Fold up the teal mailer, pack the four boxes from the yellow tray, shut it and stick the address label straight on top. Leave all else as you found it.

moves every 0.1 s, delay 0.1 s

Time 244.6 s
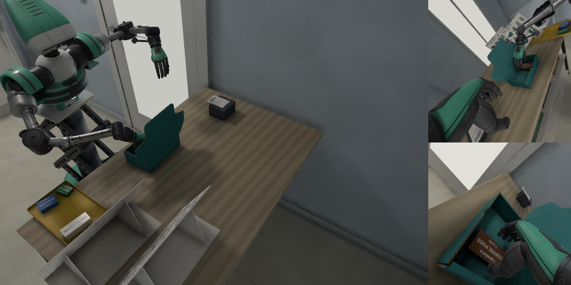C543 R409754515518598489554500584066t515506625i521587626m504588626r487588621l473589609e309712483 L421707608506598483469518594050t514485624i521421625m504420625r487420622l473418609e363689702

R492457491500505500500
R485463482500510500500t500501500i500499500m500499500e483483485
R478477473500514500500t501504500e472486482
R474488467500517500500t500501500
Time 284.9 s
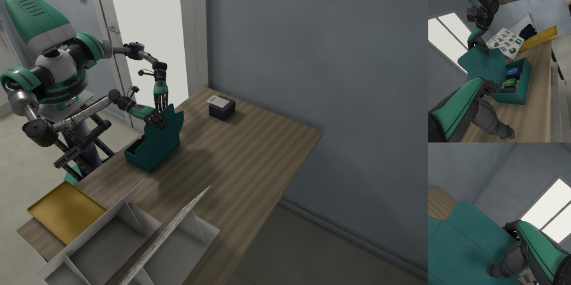C543 R431716506543588480580452464070t515504624i521589625m504590626r488591622l473592608e316702485 L421742575502595467493533594095t515508624i521399625m504398625r487398622l473402606e376716683

L501523485498502500500l499494497
L502522488
L501520491
L501512495
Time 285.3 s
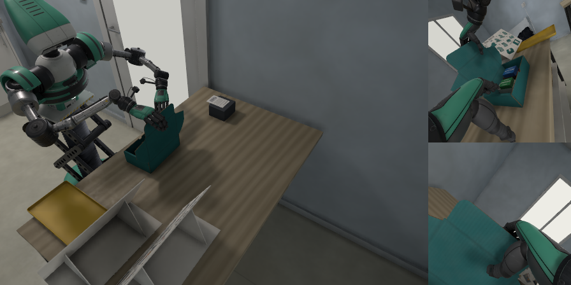C543 R431716506543588480580452464070t515504624i521589625m504590626r488591622l473592608e316702485 L421751569501594466495534594096t515512623i521396625m504394625r487393622l472396602e376721678

L500504498
hold
hold
hold
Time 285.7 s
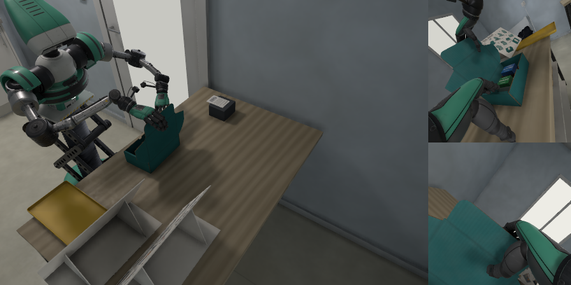C543 R431716506543588480580452464070t515504624i521589625m504590626r488591622l473592608e316702485 L421753569501594466495534594096t515512623i521396625m504394625r487393622l472395602e376722678

hold
hold
hold
hold
hold
hold
L500500500
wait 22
R500504500499500497500 L500503500
R501509500499500495500 L500507501
R501512500498500495500 L499510501
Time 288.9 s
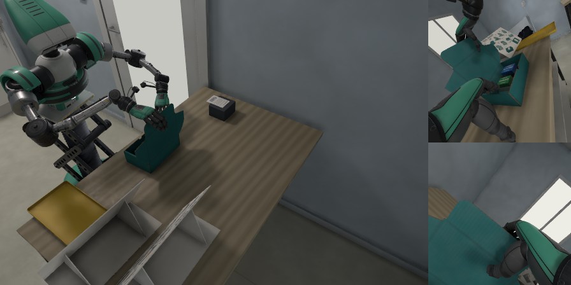C543 R431717506545587479579450464070t515504624i521589625m504590626r488591622l473592608e315704485 L421754569501594466495534594096t515512623i521396625m504394625r487393622l472395602e376722678

R501510500497500494500 L499510500
R501507500495500490500 L499510500
R502504500494500485500l499503499 L499509500
R502504500493500482500e492515500
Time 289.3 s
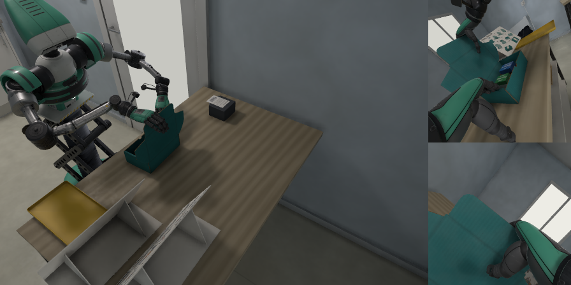C543 R432719506557577474571437468071t515503624i521589625m504590626r488591622l472593608e313709485 L421757569502594465495535593096t515512623i521395624m504392624r487393622l472395602e375724678

R503506499493500482500t500501500e493516501 L500506500
R503508500493500482500t500503500l501496502e493518503 Lm501503501
R502511500493500483500t500502501i500502500m500501500r500501500l500501500e494520505
R501513500495500485500t501502501l500499501e495518505 Lm501504502
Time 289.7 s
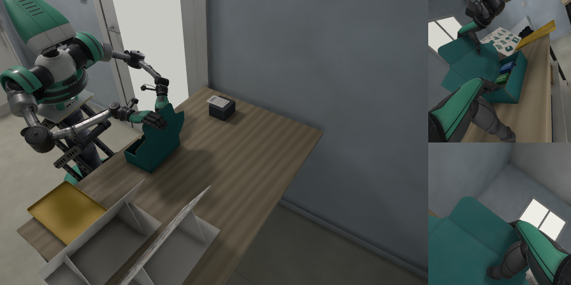C543 R433718506573559466554419477072t513503624i521590625m504590626r488591622l472594607e310714485 L421758569502593464495536593096t515512623i521394624m503391624r487393622l472395602e375724678

R501514501496500488500t502500501i500503500m500503500r500502500l501498501
R500513501498500491500t502498500i500503500m500503499r500503500l501498501 Lm501505502
R499512501499500494500t501496500i500503500m500503500r500503500l501499500
R500512501500500495500t500495500i500504500m500504500r500504500l501502499 Lm501506502
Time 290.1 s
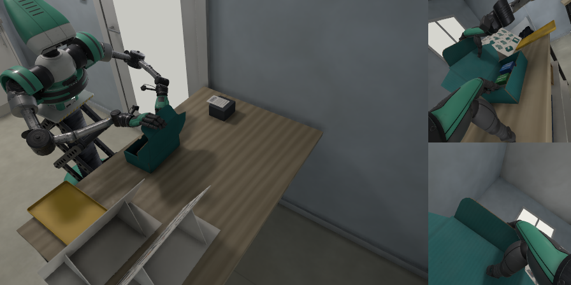C543 R432721507580548464544412481077t516501625i521593625m504593625r488594622l473593608e309718486 L421758569502593464495536593096t515512623i521394624m504392625r487393622l472395602e375724678

R500513501500500496500l500503498
R501513500t500495500i500505500m500505500r500505500l500506497
R501513500500500498500i500503500 Lm501506501
R501513500500500498500t500495500i500504500m500505500r500505500l500506497 Lm501507501
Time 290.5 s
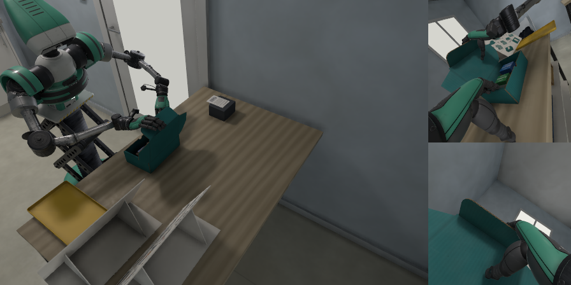C543 R432724508581545463542411482087t515496625i521599625m504598626r488598622l472598605e308721487 L421758569503593464495537593096t515512623i521395624m504392625r487393622l472395602e375724678

R501514500500500498500i500503500
R501513499500500498500t500496499i500504499m500505500r500505500l500504498
R502514499l500503498 Li500499499
R502515499500500498500t500497499i500503499m500504500r500504500l500501499
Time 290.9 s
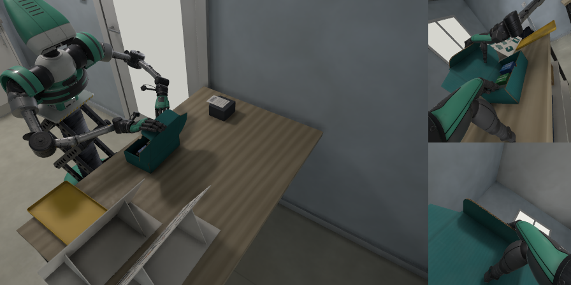C543 R431728508582543463539410483096t515491624i521603625m504603626r488604622l472604602e308723488 L421758569503593464495537593096t515512623i521395624m504392625r487393622l472395602e375724678

R503514498499500498500i500502500m500502500r500501500 Lm501507501
R504514498499500497500t500498500i500502500m500502500r500501500l500501499 Li500497499
R505514497r500501500l501497502 Lm501508502
R504511498500500498500l500499501
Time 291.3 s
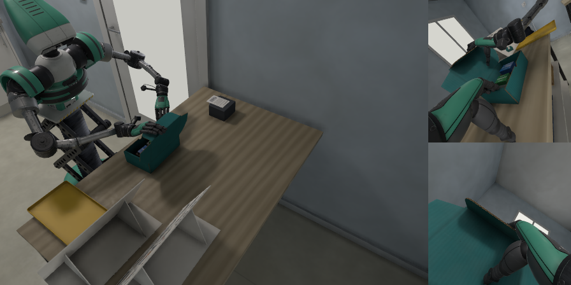C543 R432733507584540462536408484096t515488623i521608623m504606626r488606622l472605601e308725490 L421758569502593464495537593096t515512623i521395624m504393625r487393622l472395602e375724678

Rl501494503
Ri500494502l501496502 Li500501500
Ri500493503l501496502
Ri500492503l501496502
